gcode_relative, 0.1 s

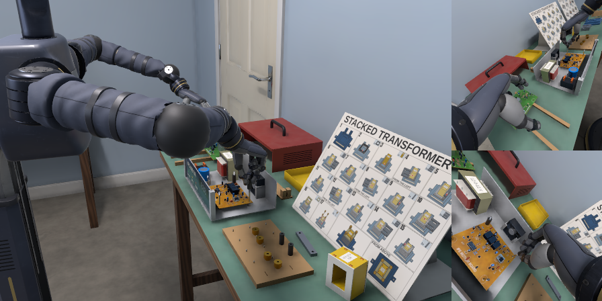R 542 -107 912, 5 -4 -100, 90 43 3, 3, tips 15 36 124, 24 54 125, 6 55 125, -10 42 58, -22 41 53. L 467 299 952, -8 -39 -92, -86 50 -14, 86, tips 15 4 124, 24 -97 125, 6 -97 125, -10 -40 66, -22 -39 59. Base. Camera 244 -1076 1397, 22 90 -37, 97 -24 -2

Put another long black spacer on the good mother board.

T1 G91 G1 X0.0 Y-0.3 Z-1.2 A0.0 B0.0 C0.0 S0.0
T2 G91 G1 X0.0 Y0.0 Z0.0 A0.0 B0.0 C0.0 S85.9
